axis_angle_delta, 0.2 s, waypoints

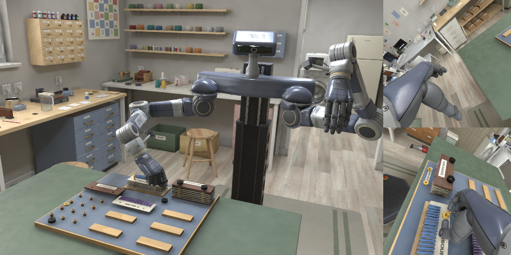R 434 -277 878, -19 -1 -98, 27 96 -6, 14, tips 17 27 106, 17 67 108, 6 43 74, -10 41 66, -22 39 60. L 443 322 1212, 0 0 -100, -100 0 0, 96, tips 15 12 123, 21 -106 124, 4 -106 125, -13 -107 122, -28 -104 102. Base. Camera 1509 271 1482, -90 -34 -29, -36 93 3

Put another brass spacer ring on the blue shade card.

right position: 0.0 0.0 0.5; gripper: 1.4; thumb: 0.0 0.0 0.0; index: 0.0 0.0 0.0; middle: 0.0 0.0 0.0; ring: 0.0 0.0 0.0; little: 0.0 0.0 0.0
left position: 0.0 0.0 0.0
